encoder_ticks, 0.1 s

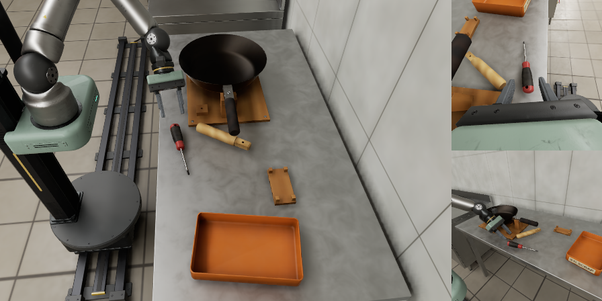R joints -72 58 -82 131 27 30 -121, 435 -95 84, 12 -69 -71, -98 -17 0, 50. Torso joints 441. Base. Camera 519 -885 801, 7 65 -76, 99 -10 0
1231,2708,1117,3538,2354,2384,669,50,441,0,0,2048

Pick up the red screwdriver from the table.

1233,2708,1117,3536,2355,2385,671,50,441,0,0,2048
